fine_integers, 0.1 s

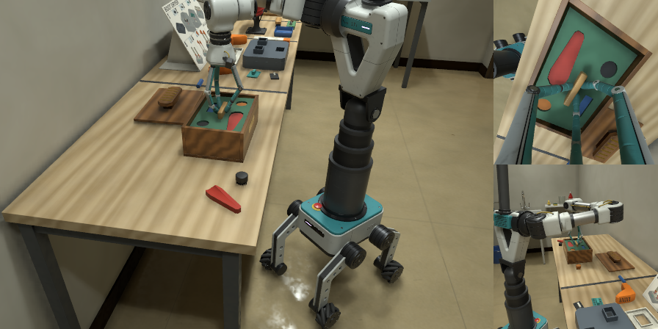R 478 -149 102, 0 0 -100, 69 -72 0, 17, tips 0 -12 200, 14 9 200, -14 10 200. Base. Camera 1061 794 633, -49 -68 -55, -82 58 2
47796,-14924,10218,-29094,-11745,43,1734,0,-1195,19974,1369,941,20006,-1355,965,19972,0,0,0

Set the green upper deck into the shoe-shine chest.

47837,-14949,9597,-29098,-11748,24,232,0,508,19373,1041,-275,19752,-980,-186,19693,-2,-17,-1
